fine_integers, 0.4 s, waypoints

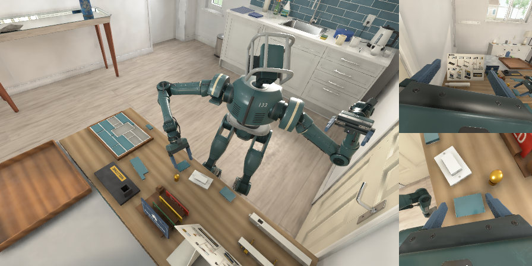R 450 -208 36, 26 56 -79, 91 -41 1, 89. L 323 380 455, 95 -32 -7, -32 -93 -18, 110. Base. Camera 1057 99 936, -66 -26 -70, -45 89 9
44998,-20822,3594,-22426,-14623,-7818,8908,32328,38000,45524,21591,-5576,20738,11000,0,0,0

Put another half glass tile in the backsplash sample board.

45433,-20924,1997,-22420,-14590,-7833,8908,32323,38002,45529,21587,-5576,20740,11000,4,8,0
